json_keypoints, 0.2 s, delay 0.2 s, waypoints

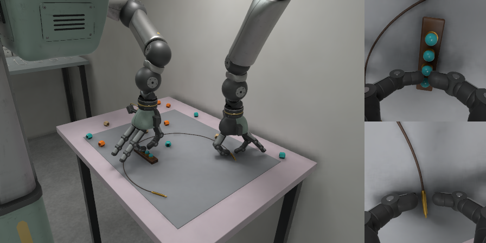R 500 -209 4, 6 -4 -100, 87 -48 7, 15, tips 0 -17 129, 23 102 129, 0 15 130, -23 102 129. L 267 -39 31, -8 0 -100, 100 4 -8, 4, tips 0 12 129, 23 -103 129, 0 -9 131, -23 -103 129. Base. Camera -137 -668 487, 60 67 -43, 75 -66 2
{"right": {"points": [492.6, -204.9, 124.0, 484.4, -200.8, 3.1, 514.9, -217.7, 5.5], "thumb": [0.0, -17.2, 129.3], "index": [23.0, 102.2, 129.5], "middle": [0.0, 15.5, 130.3], "ring": [-23.0, 102.2, 129.1]}, "left": {"points": [276.5, -39.4, 150.7, 279.3, -38.5, 30.1, 255.3, -39.4, 32.0], "thumb": [0.0, 12.5, 129.1], "index": [23.0, -102.7, 129.0], "middle": [0.0, -9.3, 130.6], "ring": [-23.0, -102.6, 129.1]}, "base": [0.0, 0.0, 0.000]}

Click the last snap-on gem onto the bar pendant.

{"right": {"points": [493.4, -204.2, 124.7, 485.3, -200.2, 3.8, 515.7, -217.0, 6.2], "thumb": [0.0, -17.1, 129.4], "index": [23.0, 102.6, 128.9], "middle": [0.0, 15.8, 130.5], "ring": [-23.0, 102.4, 129.2]}, "left": {"points": [276.6, -39.4, 146.7, 277.2, -38.5, 26.3, 257.3, -39.3, 27.8], "thumb": [0.0, 8.4, 129.2], "index": [23.0, -103.0, 128.6], "middle": [0.0, -3.0, 129.3], "ring": [-23.0, -102.8, 129.0]}, "base": [-0.3, -0.4, 0.000]}
